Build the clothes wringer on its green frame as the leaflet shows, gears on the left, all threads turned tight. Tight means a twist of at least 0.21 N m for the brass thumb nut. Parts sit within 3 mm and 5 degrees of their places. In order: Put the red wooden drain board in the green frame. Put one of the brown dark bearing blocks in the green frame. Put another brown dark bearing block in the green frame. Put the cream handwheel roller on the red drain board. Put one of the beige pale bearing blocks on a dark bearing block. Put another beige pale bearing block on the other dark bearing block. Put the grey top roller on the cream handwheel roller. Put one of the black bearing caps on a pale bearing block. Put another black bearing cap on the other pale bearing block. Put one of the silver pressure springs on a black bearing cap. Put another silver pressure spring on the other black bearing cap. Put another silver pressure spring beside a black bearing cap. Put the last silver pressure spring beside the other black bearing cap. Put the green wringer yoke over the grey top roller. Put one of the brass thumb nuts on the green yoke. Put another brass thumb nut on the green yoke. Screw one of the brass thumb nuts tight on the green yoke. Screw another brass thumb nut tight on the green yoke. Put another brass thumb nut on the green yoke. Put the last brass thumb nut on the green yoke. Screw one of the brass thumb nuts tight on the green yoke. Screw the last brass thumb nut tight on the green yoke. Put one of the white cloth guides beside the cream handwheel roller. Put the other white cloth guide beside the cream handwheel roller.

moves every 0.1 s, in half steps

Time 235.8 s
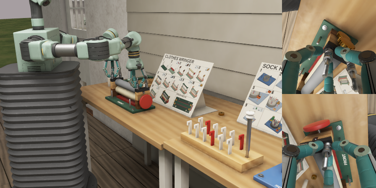C516 R491603649506600498403506524020t500479645i515507645m485508645e450546591 L454603714500599486497514599028t500522646i519489646m482489646e435565787

Rt500498501i505504502m496503502 Lm498499501
Rt500498501i504504501m496503501
Rt500498501i502502501m497502501 Li500499500
hold
Ri501501500
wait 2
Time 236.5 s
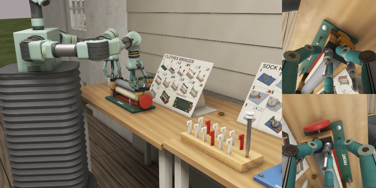C516 R491603649506600498403506524031t500477646i521512646m479511646e450546591 L454603714500599486497514599031t500523647i520488646m480488647e435565787

R497480501 L497476501
R498460499 L497454501
R498432499 L498420499
R495414497 L497402505502496501500t500504500i504498500m496498500
R479404485501500503500 L505398534504484502500
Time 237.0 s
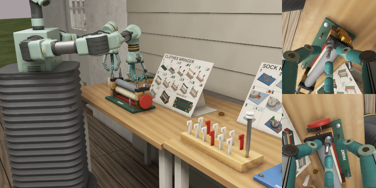C516 R491593649506600498403506524031t500476646i521512646m479511646e450540592 L454591714501599486497514599035t500525647i522487646m478487647e436558786

R460406468502500505500 L512414573507472504500
R428430443504500506500 L521450616509468505500t500504500i504498500m496498500
R406456425504500506500e455490412 L527484644507472504500t500504500
R398478419502500505500 L533518656505480503500t500504500i503498500m496498500
R404488424501500507500 L536538658506484501500t500503500i503498500m497498500
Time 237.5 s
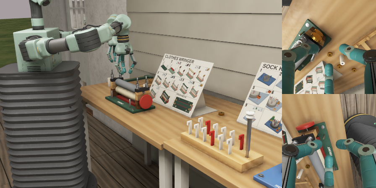C516 R476581637503600500403503524031t500476646i521512646m479511646e442534578 L459585740500600490478509597046t500531647i527484646m473485647e425549800

R423492440 L539556652506484501500t500503500i503498500m497498500
R444494456 L540566651506484501500t500504500i503498500m497498500
R468496475501500503500 L540576646506484501500i503499500
L542580643506484501500t500503500i503499500m497498500
L540584642506482501500t500502500
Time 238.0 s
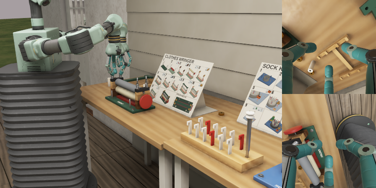C516 R467581630500600500403500524031t500476646i521512646m479511646e435534568 L468600771499600494467505594056t500536647i531482646m469482647e410553811

L538584641504482500500t500503500i503498500m497498500
L535584642505482498500m498499500
L534582641505484498500t500503500i502498500m498499500
L534580641507484499500
L532578640507484499500t500502500i502499500m498499500
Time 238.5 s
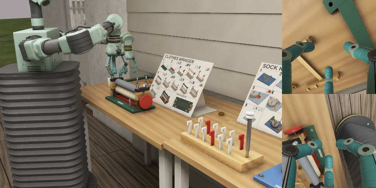C516 R466581630500600500403500524031t500476646i521512646m479511646e435534568 L476618801499600497455502589063t500540647i534480646m466480647e406558813

L531574633505486498500
L526566621505488498500m498499500
L521550596504490497500
L515536568
L509518536503496499500
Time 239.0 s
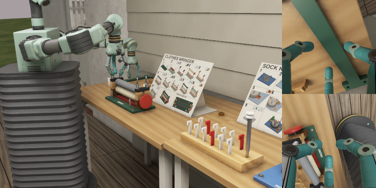C516 R467581630500600500403500524031t500476646i521512646m479511646e435534568 L481630824500600499448501586065t500540647i535480646m465479647e412563809

L504506513503498499500
hold
hold
hold
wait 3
L500494496
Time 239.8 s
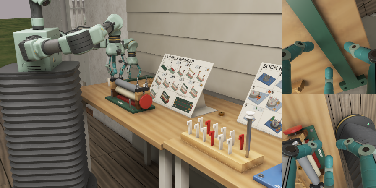C516 R467581630500600500403500524031t500476646i521512646m479511646e435534568 L481631825500600500448500585065t500540647i535480646m465479647e413564808

hold
hold
hold
L498508495
L500520491
L500530491
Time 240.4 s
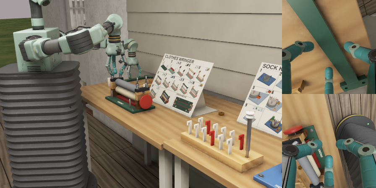C516 R467581630500600500403500524031t500476646i521512646m479511646e435534568 L482632824500600500448500585065t500540647i535480646m465479647e413564807

L499528493
L497522496
L497516496
hold
L496504498
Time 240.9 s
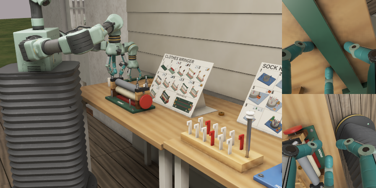C516 R467581630500600500403500524031t500476646i521512646m479511646e435534568 L482637824500600500448500585065t500540647i535480646m465480646e414567806

hold
Lt500495500i497502500m504502500
Lt500487500i490506500m510506500
hold
Lt500487499i490506500m510506500
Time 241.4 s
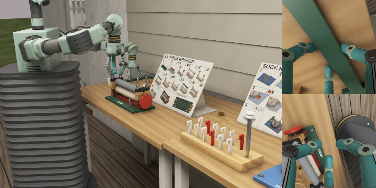C516 R467581630500600500403500524031t500476646i521512646m479511646e435534568 L482637824500600500448500585050t500533647i528483646m471483647e414567806

Lt500498499i499501500m507504500
Lt500485494i485510493m515510493
Lt500472487i471518483m530518483
Lt500462480i463523473m537523473
Lt500463480i473523479m526523479
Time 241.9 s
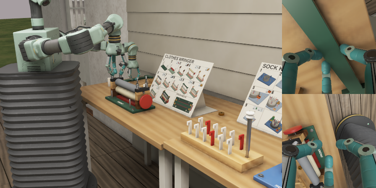C516 R467581630500600500403500524031t500476646i521512646m479511646e435534568 L482637824500600501448499585027t500531646i509486640m492486640e414567806

Lt500462480i485524486m514524486
Li490525489m510524489
Li491525488m509525488
Li492526487
Lt500461479i493527488m508526488
Lt500462480i482521482m519521481
R496488498 L497492496
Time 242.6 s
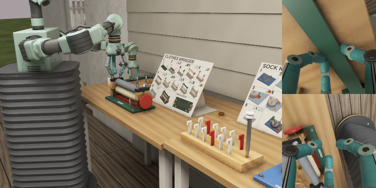C516 R467581630500600500403500524031t500476646i521512646m479511646e435534568 L482637824500600501448499585025t500531646i506486640m494486640e414567806

R496468500 L497478496
R494450499 L497454492498508499500
R494440499 L498428486499520497500
R493448496 L498406470499534497500
R493466496 L492394449500546500500
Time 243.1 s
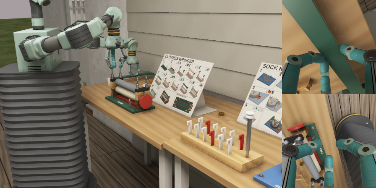C516 R466572630500600500403500524031t500476646i521512646m479511646e434529569 L482627821501600500458500591025t500531646i506486640m494486640e412563808

L484396427500550500500
L475408409500550500500
L466430395500544500500
L458448389500538500500
L452464383500532500500
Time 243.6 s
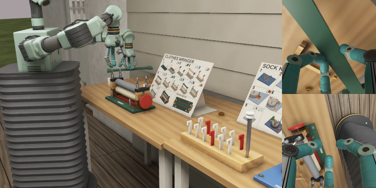C516 R466571630500600500403500524031t500476646i521512646m479511646e434528569 L478612804501600500488500599025t500531646i506486640m494486640e406555813

L448476381500530500500
L447482379500532500500
L448486381499534502500
L450488387499536502500
L455488399499536502500
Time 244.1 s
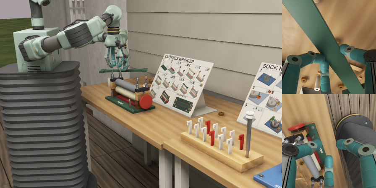C516 R466571630500600500403500524031t500476646i521512646m479511646e434528569 L466609778501600500514500599025t500531646i506486640m494486640e405555814

L463488418500532500500
L471486438500526500500
L481488459498516499500
L489490477
hold
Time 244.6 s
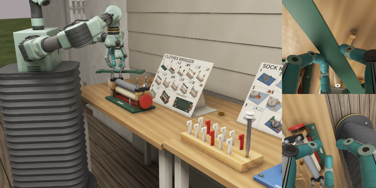C516 R466571630500600500403500524031t500476646i521512646m479511646e434528569 L462608768501600500528500596025t500531646i506486640m494486640e407555813

hold
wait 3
R497498496 L496494498
hold
L496494500
hold
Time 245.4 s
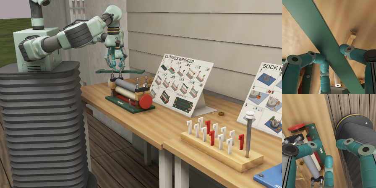C516 R466571630500600500403500524031t500476646i521512646m479511646e434528569 L462608768501600499528500596025t500531646i506486640m494486640e407555813

hold
hold
hold
B502494506
B507485517
B512473530
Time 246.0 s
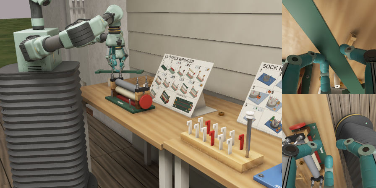C516 R468570631500600500402500521031t500476646i521512646m479511646e437528568 L460608768501600499526501597025t500531646i506486640m494486640e405555811

L503492490 B517462542
B522452552
B526445561
B529440567
R497498501 L497496501502500501500 B531437571
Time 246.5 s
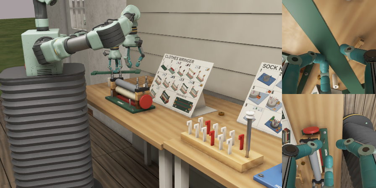C516 R490571628500600500400500502031t500476646i521512646m479511646e468528562 L455608761501600500506500600025t500531646i506486640m494486640e393555795

B532436572
B531437570
B529441566
B526446560
B522454552
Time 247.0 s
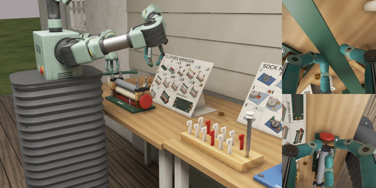C516 R515571632500600500402500479031t500476646i521512646m479511646e509528563 L450608754500600500483500599025t500531646i506486640m494486640e381555773

B517462542
B511473530
B506485517
hold
hold
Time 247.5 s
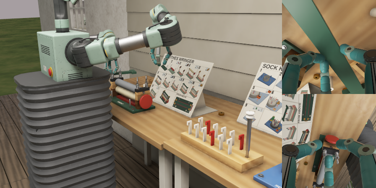C516 R522571634500600500404500472031t500476646i521512646m479511646e525528566 L448608751500600501476499597025t500531646i506486640m494486640e378555763

hold
hold
hold
hold
hold
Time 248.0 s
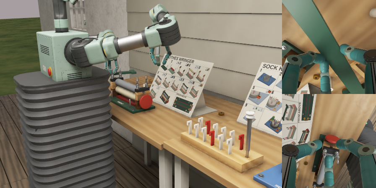C516 R521571635500600500404500472031t500476646i521512646m479511646e525528566 L448608752500600500476500597025t500531646i506486640m494486640e378555763

hold
hold
L503482490500504500500
L508466479500510500500
L518444464500518500500
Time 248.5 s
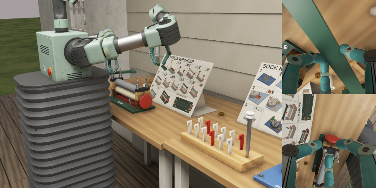C516 R521571635500600500404500472031t500476646i521512646m479511646e525528566 L449606750500600500479500598025t500531646i506486640m494486640e379554763

L525428452502526501500
L533414440502534501500
L538404430502542501500
L545402420500548500500
L549406413501554498500
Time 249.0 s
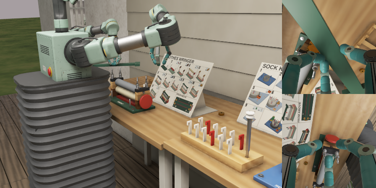C516 R521571635500600500404500472031t500476646i521512646m479511646e525528566 L455591739500600501502499600025t500531646i506486640m494486640e390546763

L551416405501558498500
L552428398501562498500
L551440391500562500500
L551450387500562500500
L548470381500560500500
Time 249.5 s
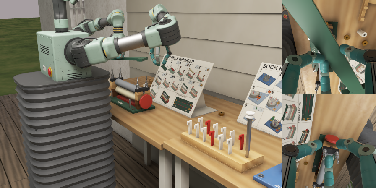C516 R521571635500600500404500472031t500476646i521512646m479511646e525528566 L467576716501600501548499587025t500531646i506486640m494486640e410535757

L544490379500558500500
L538516378500556500500
L535532383501554498500
L529542396501546498500
L522542413501540498500
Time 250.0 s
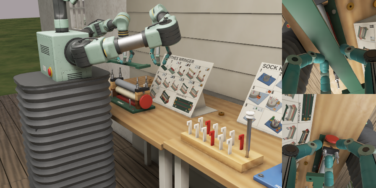C516 R521571635500600500404500472031t500476646i521512646m479511646e525528566 L476581692501600501578498563025t500531646i506486640m494486640e431535747

L516534434500530500500
L511526452500522500500
L505512473
hold
hold
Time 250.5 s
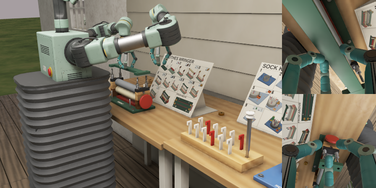C516 R521571634500600500404500472031t500476646i521512646m479511646e525528566 L478587684501600501585499553025t500531646i506486640m494486640e439539741

hold
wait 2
L497496501
L496496503
hold
hold
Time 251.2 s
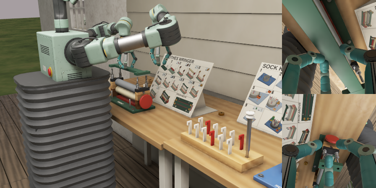C516 R521571635500600500404500472031t500476646i521512646m479511646e525528566 L478587684501600501585499553025t500531646i506486640m494486640e439539741

hold
hold
L496496498501502498500
L495500497
L495506497
L495508497503502499500
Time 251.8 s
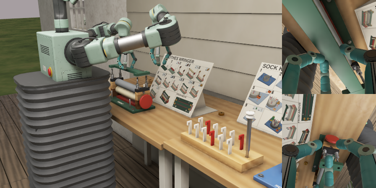C516 R521571635500600500404500472031t500476646i521512646m479511646e525528566 L477588684502600501585498552025t500531646i506486640m494486640e439539741

L496506500
L496502500
L497504501
L497506501
L498508499
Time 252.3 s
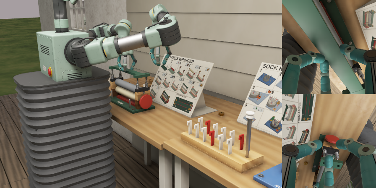C516 R521571635500600500404500472031t500476646i521512646m479511646e525528566 L477590684502600502586497551025t500531646i506486640m494486640e439541741

L498510499
L496510498
L496510498
L496508500
L497508501
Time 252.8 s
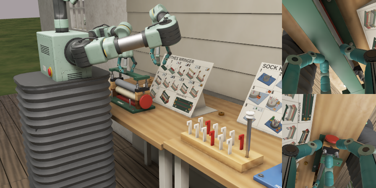C516 R521571635500600500404500472031t500476646i521512646m479511646e525528566 L477593684502600502586497551025t500531646i506486640m494486640e439543741

L497508501
L498510499
L496510498
L496510498
L496510500
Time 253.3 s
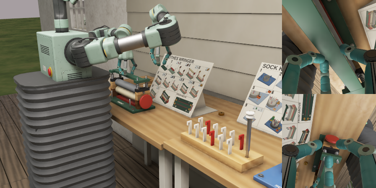C516 R521571635500600500404500472031t500476646i521512646m479511646e525528566 L477596684502600502586497551025t500531646i505486640m494486640e439545742

L497508501
L497504501
hold
hold
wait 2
L498498499t500470487i484514487m516514487
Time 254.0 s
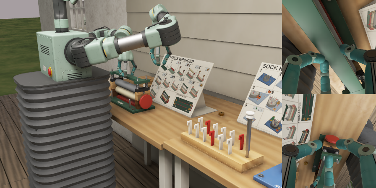C516 R521571635500600500404500472031t500476646i521512646m479511646e525528566 L477598684502600502586497551025t500531646i505486640m494486640e439546742

Lt500489497i495506497m505506497
Lt500501500i501500500m499500500
Lt500503500i502500500m498500500
Lt500503499i503499500m497499500
Lt500503499i503499500m497499500
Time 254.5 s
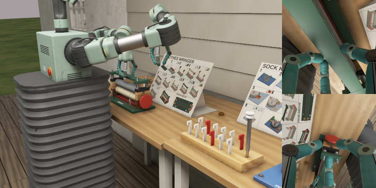C516 R521571634500600500404500472031t500476646i521512646m479511646e525528566 L477598684502600502586497551032t500535646i508484640m492484640e439546742

Lt500510500i520492504m480492504
Lt500508500i527492505m474490505
Lt500503500i524497505m477497505
Lt500498500i512501502m488501502
Li504502501m496503501
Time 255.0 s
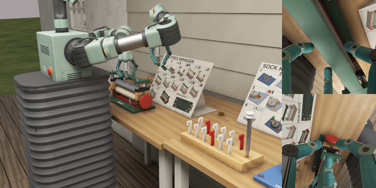C516 R521571635500600500404500472031t500476646i521512646m479511646e525528566 L477598684502600502586497551064t500541646i534479646m466479646e439546742

hold
Li500501501
Lm500501500
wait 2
R514500494506490492500t500499500i501501500m499501500 L497480501
R534502486515480483500t500497500i502501500m498502500 L497460505499502497500
R568506476526466471500 L505434525495522488500t500495499i494504498m506504499
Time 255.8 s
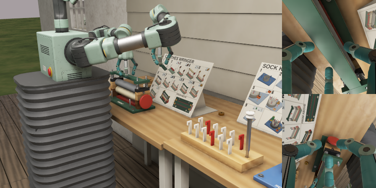C516 R524571634503600503405504468033t500475646i522512646m479512646e525528564 L477596684502600502586497551064t500540646i534480647m465480646e439545742

R592508466531456462500t500497500i502501500m498502500 L516424553490544479500t500497500i497502500m503501500
R608510443531454457500 L536436588489562469500t500494499i492504498m507504498e411484560
R611514420526458457500i502501500m498501500 L556462614490566468500t500486497i483510495m517510495e406508560
R608528403521466464500 L572496627492560467500t500498500i497502500m503502500
R607542400516474468500t500499500 L583520628496554469500t500493499i492505498m509505498
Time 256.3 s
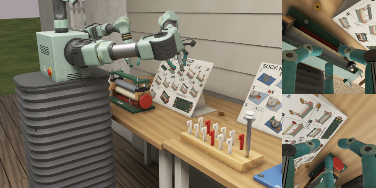C516 R548575620527592528426539445040t500472646i524514646m476514646e518538540 L488586704521597490597480513038t500529645i522487644m477487644e423542752

R608566416513480475500 L589540620498550470500t500505502i508495503m493496503
R609584437510486480500t500499500i501501500m499500500 L591556612500548469500t500502501i506497502m495497502
R607602467505488485500 L587578598503546468500t500504502
R604610490505492487500t500499500 L581600584504546466500t500501501i501499501m499499501
R599616512504494488500 L573620564506542467500t500497499i495503499m505503499
